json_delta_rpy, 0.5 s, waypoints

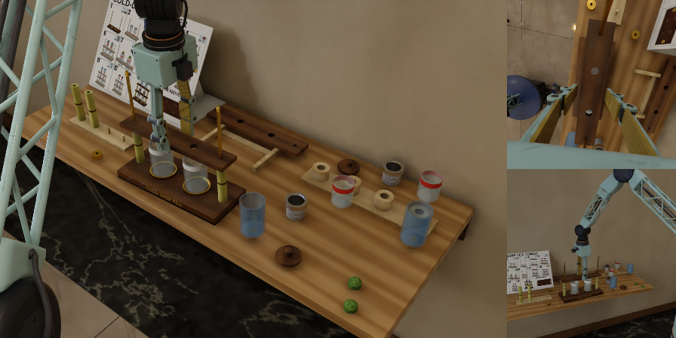R 793 218 163, 0 -1 -100, 98 -21 0, 73. Base. Camera -164 -387 957, 72 30 -63, 39 -92 0

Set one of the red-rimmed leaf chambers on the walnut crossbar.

{"arm": {"position": {"x": 24.2, "y": -27.9, "z": 38.5}, "rotation": {"roll": 0.0, "pitch": -0.2, "yaw": -8.5}}, "base": {"forward": 0.1, "left": 0.0, "turn_left": 0.0}}
